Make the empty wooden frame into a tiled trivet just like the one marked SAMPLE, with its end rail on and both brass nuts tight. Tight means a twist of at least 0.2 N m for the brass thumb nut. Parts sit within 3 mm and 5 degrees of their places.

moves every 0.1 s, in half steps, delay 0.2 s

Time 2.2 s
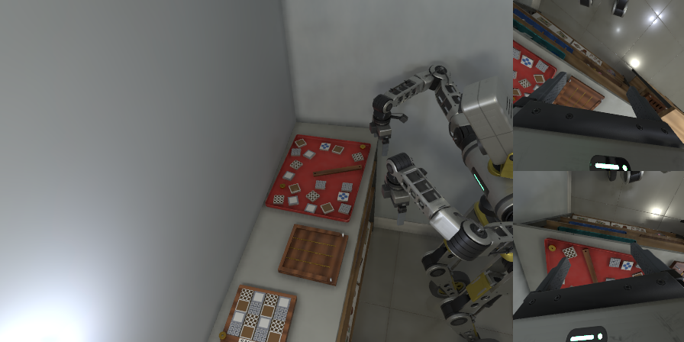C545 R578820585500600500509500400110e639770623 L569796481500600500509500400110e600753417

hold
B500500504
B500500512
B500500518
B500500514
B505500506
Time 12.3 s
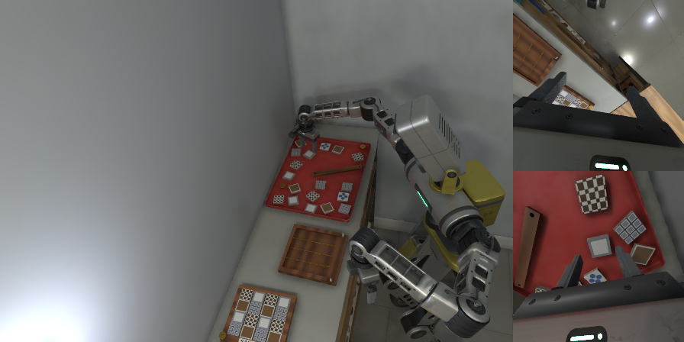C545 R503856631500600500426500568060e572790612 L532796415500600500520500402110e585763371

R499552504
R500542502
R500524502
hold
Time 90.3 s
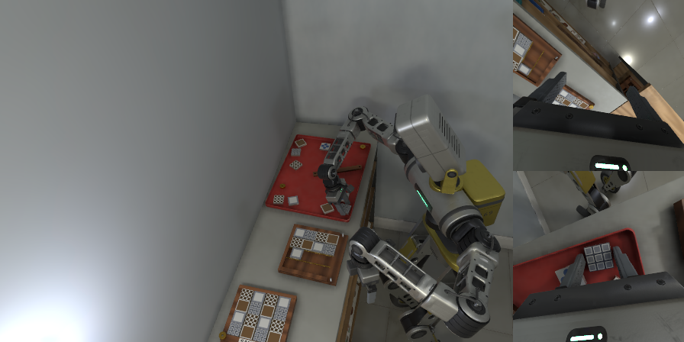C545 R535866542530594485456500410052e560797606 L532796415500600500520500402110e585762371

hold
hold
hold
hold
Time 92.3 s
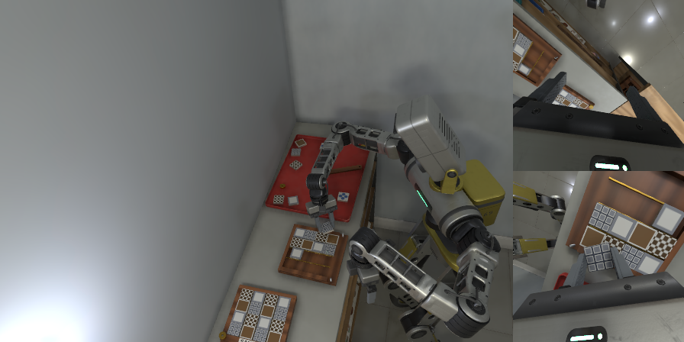C545 R510851506509594467403501476044e540800589 L532796415500600500520500402110e585762371

R437514417500562502500
R449510433500550502500
R466508454498536502500
R481504478498518502500
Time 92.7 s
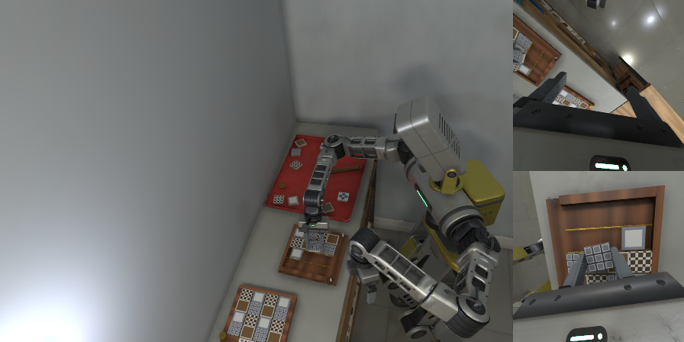C545 R497854487493594467402500522044e530803574 L532796415500600500520500402110e585762371

R495502495500506500500
hold
R500500500
hold
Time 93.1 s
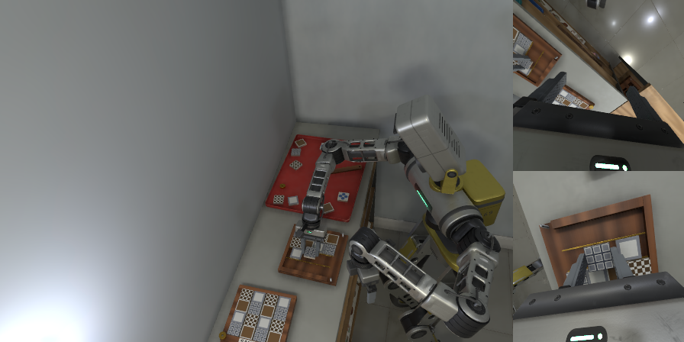C545 R494855483489594468406500534044e528804567 L532796415500600500520500402110e585762371

R500504500498500500500
R500518500493500504500
R500534500487500505500
R500534500489500504500
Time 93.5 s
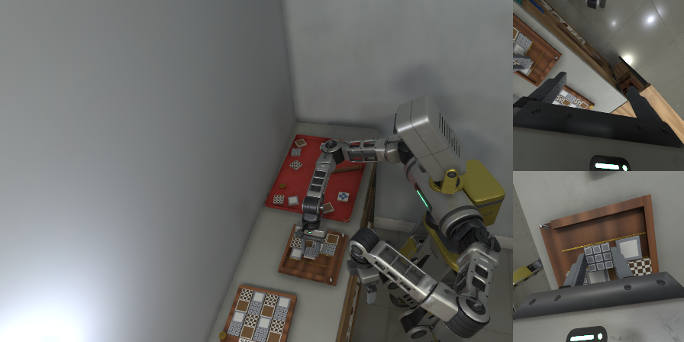C545 R494855483488594467406500534044e528804567 L532796415500600500520500402110e585762371

R498522500
R489510504
R484506510
R486504509507500496500
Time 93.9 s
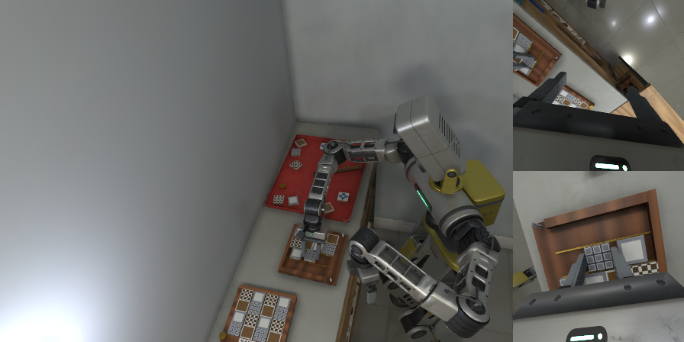C545 R493861483486591461406500534044e530808570 L532796415500600500520500402110e585762371

R491504504515500495510
R495504503513500495505
hold
hold
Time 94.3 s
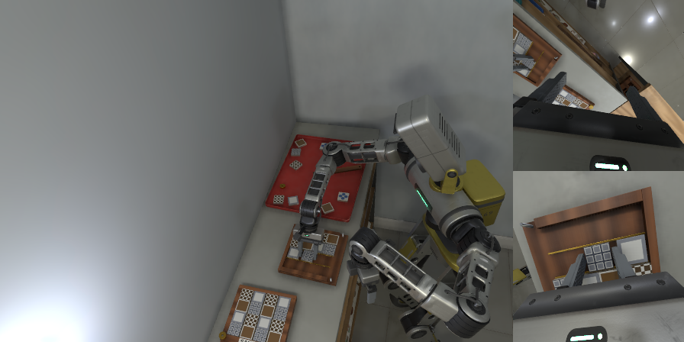C545 R491862484488594467406500534053e529807568 L532796415500600500520500402110e585762371

hold
hold
R500474502
R499450506
R498448529502502500500
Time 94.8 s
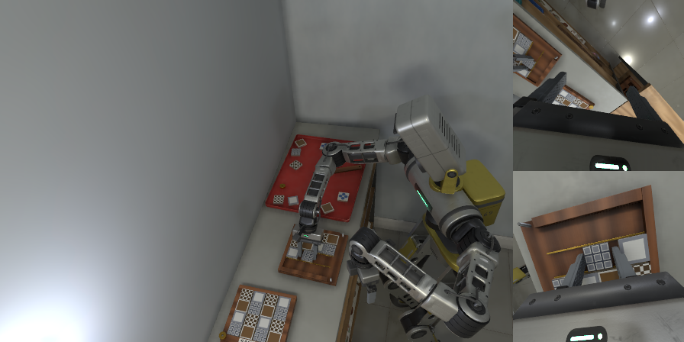C545 R490862484489594468406500534049e528807567 L532796415500600500520500402110e585762371

R498464556502506500500e514474546
R497480582502508500500e526478564
R498492603503510497503
R496498611505510497500
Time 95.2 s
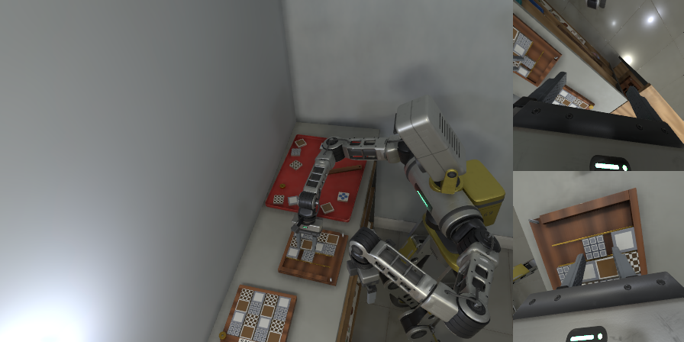C545 R490853490488594469406500535049e529802572 L532796415500600500520500402110e585762371

R496498613503510497500
R497496611504510499500
R498496613504512499500
R496498613503512497500
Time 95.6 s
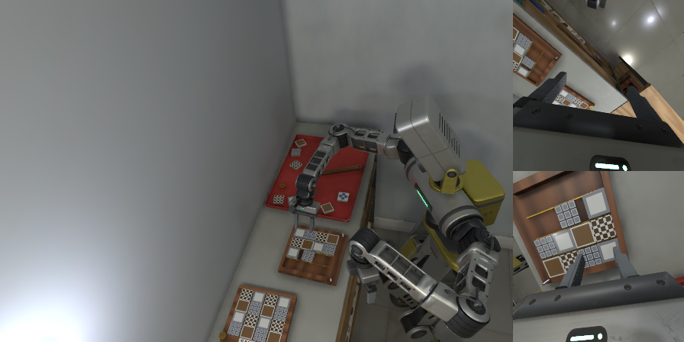C545 R489852513487595472409500542052e538799587 L532796415500600500520500402110e585762371

R496500613505510497503
R496502613505510497500
R496502611503510497500
R496502611503512497500
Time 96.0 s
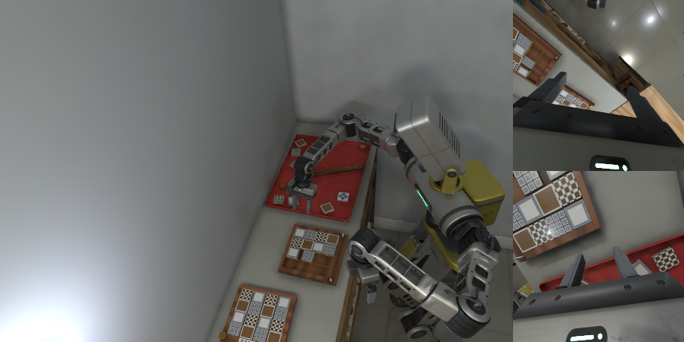C545 R489851537486596476413500549054e549796599 L532796415500600500520500402110e585762371

R498504613503512497500
R498504613503510497500
R496506613506510499503
R496506611505512497500
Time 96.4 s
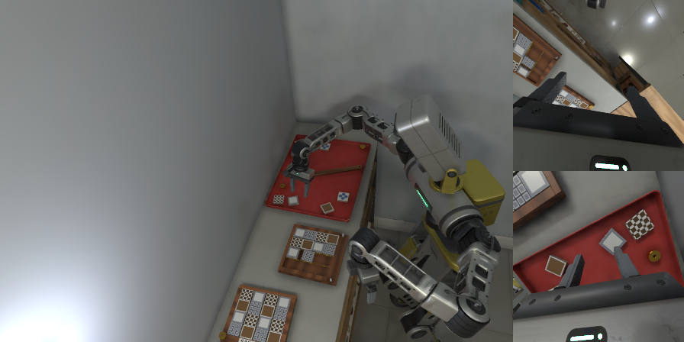C545 R488851558486597479417500556055e559794606 L532796415500600500520500402110e585762371

R496508611503512497500
R496508611503510497500
R498510613503510497500
R497510611503510497500
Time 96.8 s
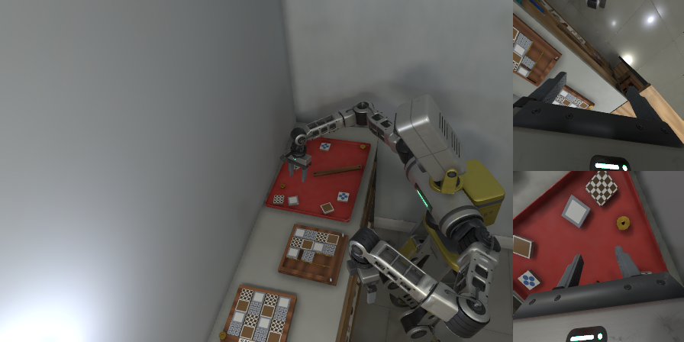C545 R487853585487598483422500563058e565793609 L532796415500600500520500402110e585762371

R498508605504510499500
R497506582504508499500
R498504556504506499500
R498502527
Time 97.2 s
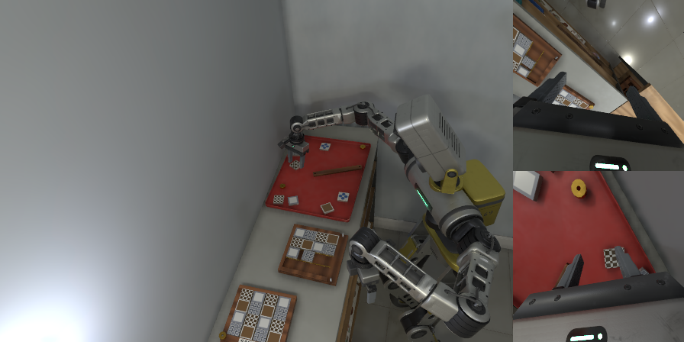C545 R486855609487598486427500568058e565793609 L532796415500600500520500402110e585762371

hold
hold
hold
hold
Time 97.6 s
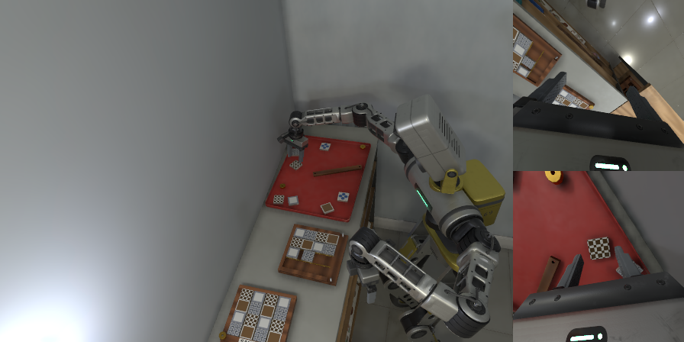C545 R486855616487598488429500570058e563793608 L532796415500600500520500402110e585762371

R498524498500506500500
R498548498500512500500
R498554498500510498500e490506494
R500542498
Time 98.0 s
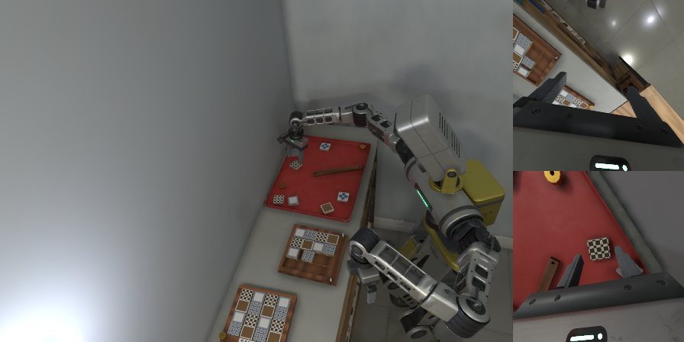C545 R486856616487598488429499571058e563794608 L532796415500600500520500402110e585762371

R498522498
hold
R500500502
R500498502500500500479
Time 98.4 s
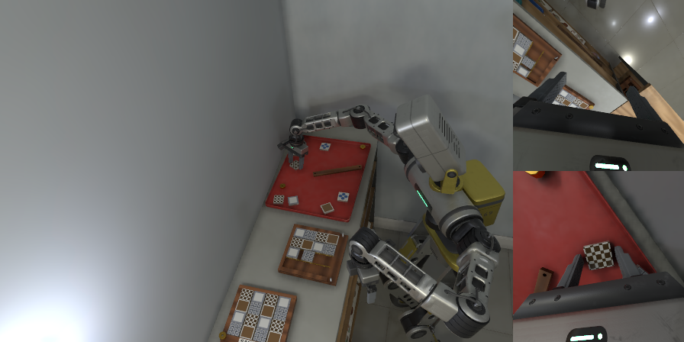C545 R486866616487599489433500574058e561795607 L532796415500600500520500402110e585762371

hold
R500500498
hold
hold
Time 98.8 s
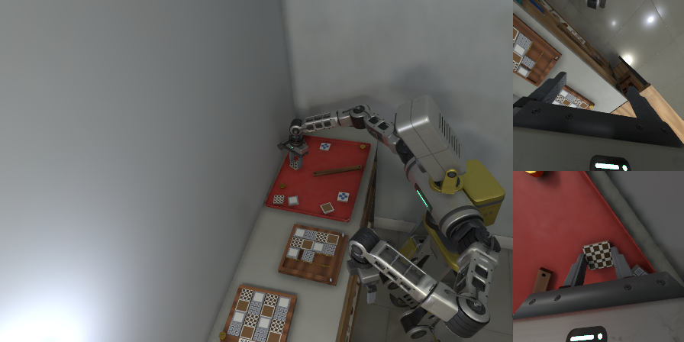C545 R486866616487599489433500574044e561795607 L532796415500600500520500402110e585762371

R500500502500500500491
hold
R500500500
hold
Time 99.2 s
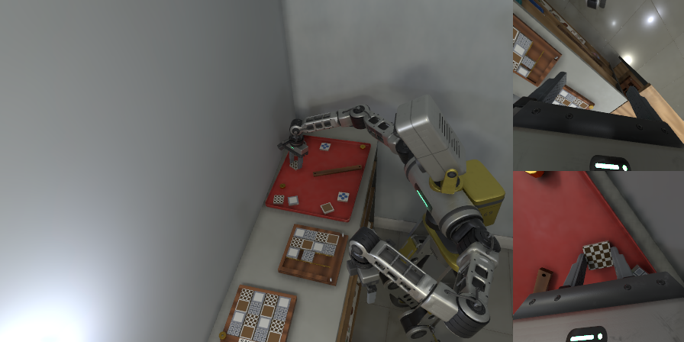C545 R486866616487599489433500574044e561795607 L532796415500600500520500402110e585762371

R500496500
R500472500
R501446496
R503438475500498500500
R506444452500494500500
R511464426500492500500
